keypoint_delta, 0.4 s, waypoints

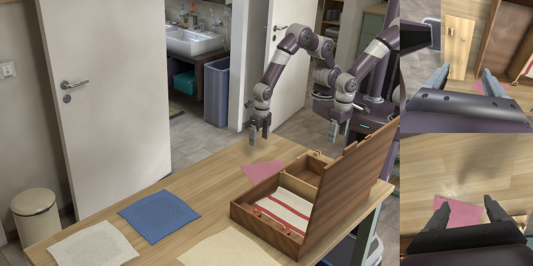R 259 857 1534, -1 100 -1, 71 1 71, 80. L 550 770 1410, -1 100 -1, -73 -1 -68, 75. Base. Camera 953, 0 47 88, 100 0 0

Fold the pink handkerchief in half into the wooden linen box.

R514550427479501538525499465 L501500499499500501499500501 B500500500
